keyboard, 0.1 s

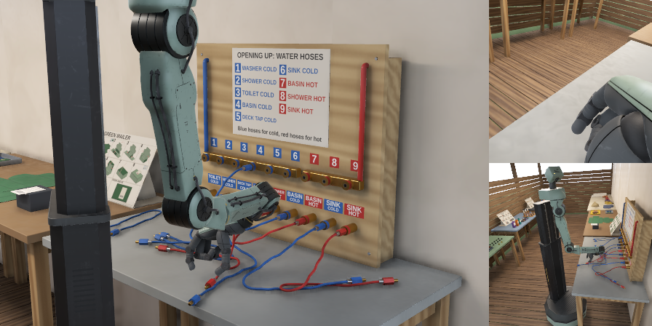R -113 639 1642, -22 90 -37, -90 -3 44, 42, tips 19 15 142, 20 99 144, 8 52 90, -14 48 79. Base. Camera 683, 0 20 98, 100 1 0

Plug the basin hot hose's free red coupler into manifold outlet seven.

> a2 f3 s2 j1 z5 thumb 1 0 1
